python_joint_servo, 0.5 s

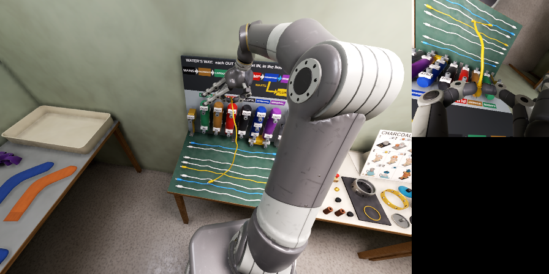R joints 32 18 28 88 -24 81 -118, 629 -58 1253, 14 11 -98, -1 99 11, 7, tips 0 -18 158, 30 126 155, 0 12 160, -30 124 157. Torso joints 844. Base. Head -8 48. Camera 18 146 1711, 66 -9 -74, -14 -99 0
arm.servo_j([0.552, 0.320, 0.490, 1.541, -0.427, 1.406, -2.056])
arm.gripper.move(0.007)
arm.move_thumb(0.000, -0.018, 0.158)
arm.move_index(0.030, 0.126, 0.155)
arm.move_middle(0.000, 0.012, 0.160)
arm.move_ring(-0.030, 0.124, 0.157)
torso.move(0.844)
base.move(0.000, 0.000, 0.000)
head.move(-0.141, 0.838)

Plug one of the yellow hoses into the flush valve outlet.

arm.servo_j([0.650, 0.372, 0.422, 1.687, -0.350, 1.146, -1.946])
arm.gripper.move(0.000)
arm.move_thumb(0.000, -0.008, 0.153)
arm.move_middle(0.000, -0.003, 0.151)
arm.move_ring(-0.030, 0.128, 0.154)
